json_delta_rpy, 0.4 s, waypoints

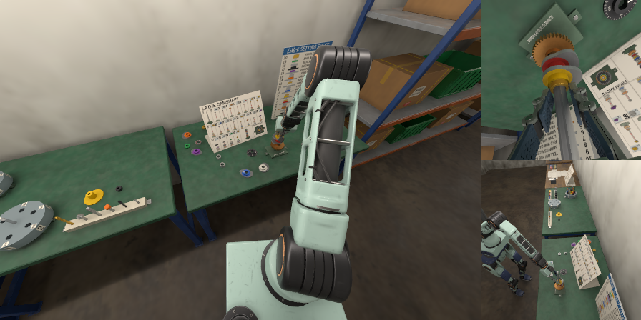R 698 -148 170, 56 -11 -82, 18 98 -1, 28. Base. Camera -5 130 803, 62 -4 -78, -6 -100 0

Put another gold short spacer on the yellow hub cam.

{"arm": {"position": {"x": 0.0, "y": 1.0, "z": -1.0}, "rotation": {"roll": 0.0, "pitch": -0.1, "yaw": 0.6}, "grip": 0.37}}
